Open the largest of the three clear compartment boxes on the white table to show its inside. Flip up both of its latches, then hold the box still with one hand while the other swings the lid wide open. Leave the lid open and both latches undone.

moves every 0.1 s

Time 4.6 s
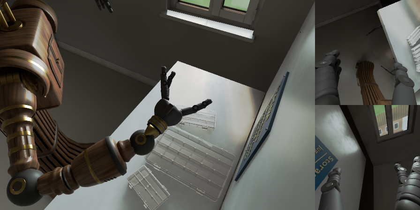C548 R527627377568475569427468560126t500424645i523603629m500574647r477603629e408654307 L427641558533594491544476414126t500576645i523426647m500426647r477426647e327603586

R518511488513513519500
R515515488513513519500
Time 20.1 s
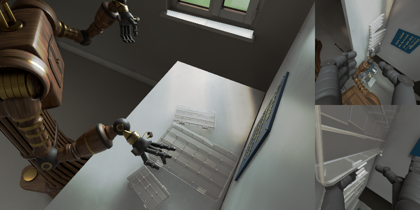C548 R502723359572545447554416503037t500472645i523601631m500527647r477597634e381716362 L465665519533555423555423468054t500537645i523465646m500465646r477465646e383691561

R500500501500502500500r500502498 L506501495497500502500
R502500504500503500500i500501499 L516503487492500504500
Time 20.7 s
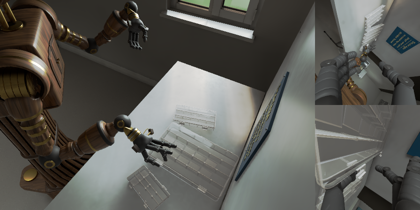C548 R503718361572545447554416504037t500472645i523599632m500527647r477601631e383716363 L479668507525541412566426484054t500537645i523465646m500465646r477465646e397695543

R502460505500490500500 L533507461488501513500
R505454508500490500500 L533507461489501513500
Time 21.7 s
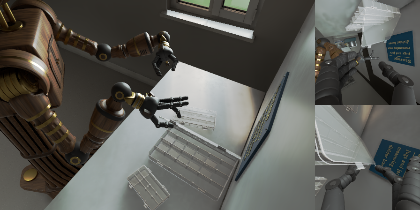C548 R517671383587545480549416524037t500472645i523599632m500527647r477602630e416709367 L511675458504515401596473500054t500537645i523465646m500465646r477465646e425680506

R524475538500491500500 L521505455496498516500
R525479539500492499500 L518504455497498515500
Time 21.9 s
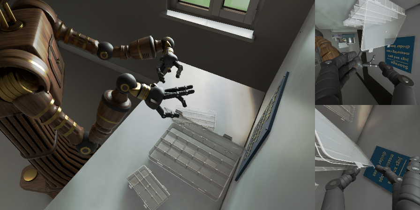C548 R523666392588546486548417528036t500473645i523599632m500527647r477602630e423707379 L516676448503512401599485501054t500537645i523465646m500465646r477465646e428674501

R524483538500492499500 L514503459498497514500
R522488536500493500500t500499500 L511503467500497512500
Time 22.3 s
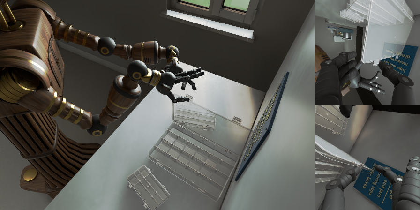C548 R533660408589546494545417532036t500473645i523599632m500527647r477602630e431702398 L521678432504511401600504504054t500537645i523465646m500465646r477465646e433663495

R514498522500496499500 L503501489501499504500
R511500517501497500500 L501499496501499502500
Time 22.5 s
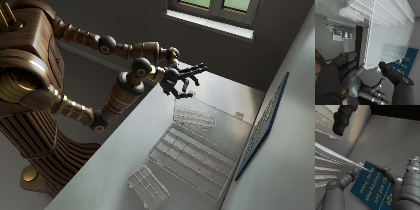C548 R537660413589545497544417534037t500473645i523599632m500527647r477602630e432700402 L521678430504512401600507505054t500537645i523465646m500465646r477465646e434661494

R508500512
R505500508500499500500
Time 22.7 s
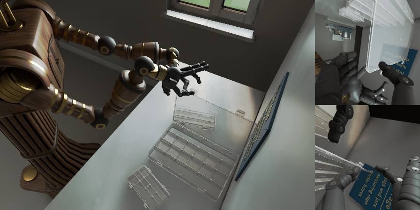C548 R539660416589546498543416534037t500472645i523599632m500527647r477602630e433699404 L521678430505512401600508506054t500537645i523465646m500465646r477465646e433662494

R503500506
L500500500
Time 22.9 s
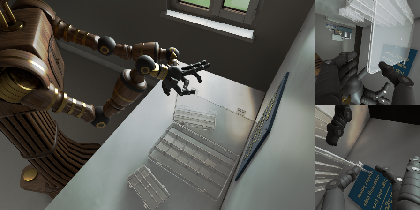C548 R539660417589546499543417534037t500472645i523599632m500527647r477602630e433699406 L521678430505512401600508506054t500537645i523465646m500465646r477465646e433662494

hold
hold
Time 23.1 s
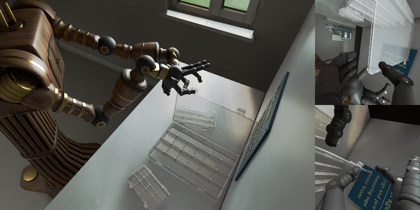C548 R540660417589545499543416534037t500472645i523599632m500527647r477602630e433699406 L521678430505512401600508506054t500537645i523465646m500465646r477465646e433662494

R485504482r500501499
R472509467
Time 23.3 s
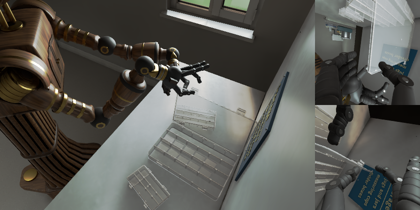C548 R537661414589546499543417534037t500472645i523599632m500527647r477602630e432700402 L521678430505512401600508506054t500537645i523465646m500465646r477465646e433662494

R467516463
R468523467
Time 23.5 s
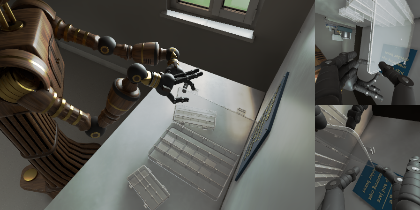C548 R530664406589545499543416534037t500472645i523599632m500527647r477601631e427705391 L521678430505512401600508506054t500537645i523465646m500465646r477465646e433662494

R473534479r500502498
R478542490
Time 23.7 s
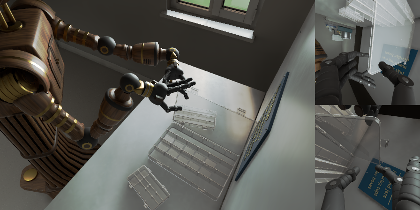C548 R524672401589545499543416534037t500472645i523599632m500527647r477601631e419710382 L521678429505512401600508506054t500537645i523465646m500465646r477465646e433662494

R482547497
R484548500
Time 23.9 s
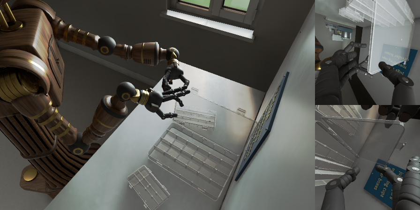C548 R520682400589545499543416534037t500472645i523599632m500527647r477601631e409714378 L521678430505512401600508506054t500537645i523465646m500465646r477465646e433662494

R484549501
R484549500
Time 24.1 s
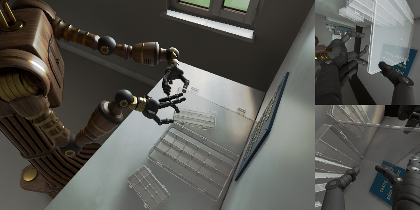C548 R516693400589545499543416534037t500472645i523599632m500527647r477601631e399717378 L521678430505512401600508506054t500537645i523465646m500465646r477465646e433662494

R485548500
R486545501
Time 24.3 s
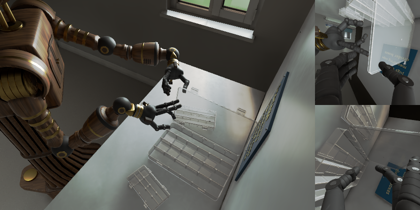C548 R513704400589545499543416534037t500472645i523599632m500527647r477601631e390719378 L521678430505512401600508506054t500537645i523465646m500465646r477465646e433662494

R490538501
R495529501
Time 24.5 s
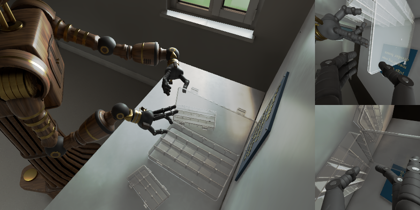C548 R510712401589545499543416534037t500472645i523599632m500527647r477601631e383719379 L521678430505512401600508506054t500537645i523465646m500465646r477465646e433662494

R498522501
R500517501
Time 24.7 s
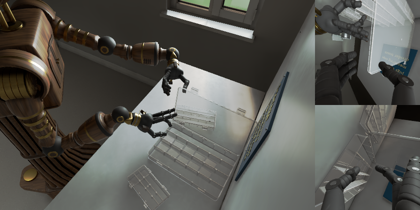C548 R510718401589545499543416534037t500472645i523599632m500527647r477601631e380720379 L521678430505512401600508506054t500537645i523465646m500465646r477465646e433662494

R499509501
R496506501
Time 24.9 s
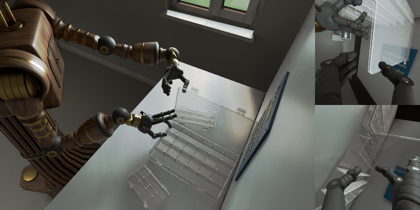C548 R510719401589545499543416534033t500476644i523599632m500527647r477601631e380720380 L521678430505512401600507506054t500537645i523465646m500465646r477465646e433662494

R494504502t500495501
R493503503
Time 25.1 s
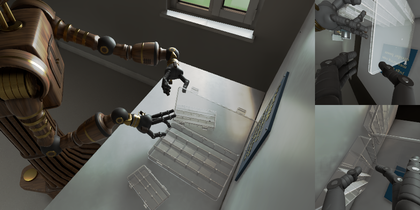C548 R509719402589545499543416534032t500477644i523599632m500527647r477601631e378720380 L521678430505512401600508506054t500537645i523465646m500465646r477465646e433662494

Rt500492502
Rt500491502
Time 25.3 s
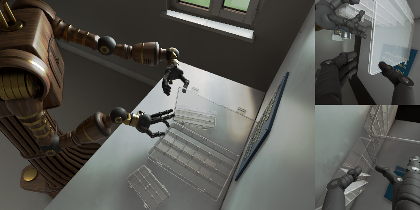C548 R508719402589545499543416534032t500477644i523599632m500527647r477601631e377720381 L521678430505512401600508506054t500537645i523465646m500465646r477465646e433662494

R499503500t500490502
Rt500489502
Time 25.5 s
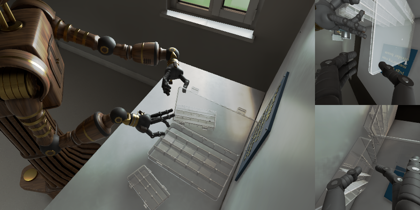C548 R508719402589545499542416534032t500477644i523599632m500527647r477601631e377720381 L521678430505512401600508506054t500537645i523465646m500465646r477465646e433662494

R499502500501500501500t500494502m500499500r500502498 Lt500499500
R500498499505503506500m500498500 L501499500500499502500t500496500i500502500m500502500r500502500
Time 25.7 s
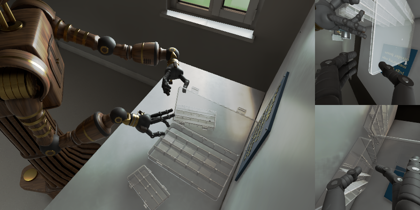C548 R508719402589545499543416534032t500477644i523599632m500526647r477601631e377720381 L521678430505512401600508506054t500537645i523465646m500465646r477465646e433662494

R500495499508507511500t500498501m500495500 L502498499499498505500t500497500i500503500m500503500r500503500
R497497501509508513500t500501500i500503497m500496499r500502498 L504498499499498508500t500496500i500502500m500502500r500502500
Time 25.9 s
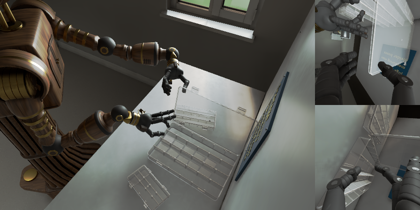C548 R508718402585552498551418527032t500475645i523599632m500525647r477600631e381720382 L522678429506512401599511507050t500535645i523467646m500467646r477467646e433662493

R494501503510508513500t500508498i500501499m500491497r500499500 L504497499499498509500t500497500i500503500m500503500r500503500
R494505502510508513500t500512496i500498502m500486495r500497503 L503497498499497509500i500501500m500501500r500501500
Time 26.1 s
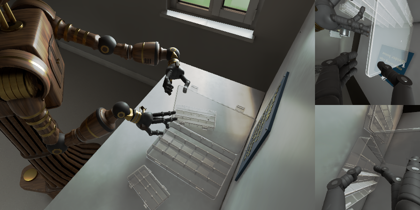C548 R506719402580560497560422517026t500477645i523598633m500521646r477599632e385720383 L523678429507512401598518509048t500533645i523468646m500468646r477468646e434660494

R497508500510508513500t500510497i500495504r500494505 L503497497499497510500t500493499i500504500m500504500r500504500
R500510499510508513500t500510497i500494504m500488496r500494504 L503497497499497511500t500492498i500504499m500504499r500504499
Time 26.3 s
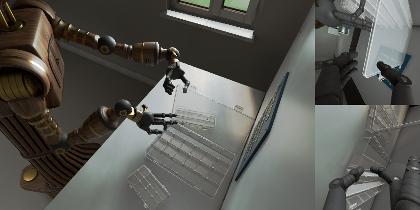C548 R505721403573568497568427507010t500485642i523596635m500512643r477596635e389719383 L523677429508511401596526511045t500531645i523469646m500469646r477469646e434660493

R502512498510508513500t500508498i500494504m500491497r500494504 L504497498499497510500t500492498i500505499m500505499r500505499
R502514498510507513500t500505499i500494504m500492498r500495503 L504498498498497510500t500492498i500505499m500505499r500505499
